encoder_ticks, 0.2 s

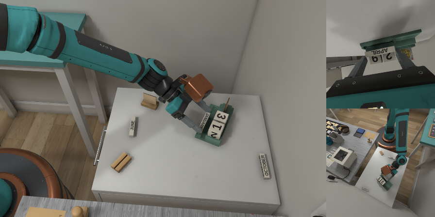R joints -11 16 115 -85 41 116, 850 -2 749, 64 -55 -54, 65 76 0, 81. Camera 587 -503 1475, 16 61 -77, 97 -25 0
1929,2233,3351,1086,2514,3372,81

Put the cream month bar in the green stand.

1929,2237,3355,1075,2513,3386,71
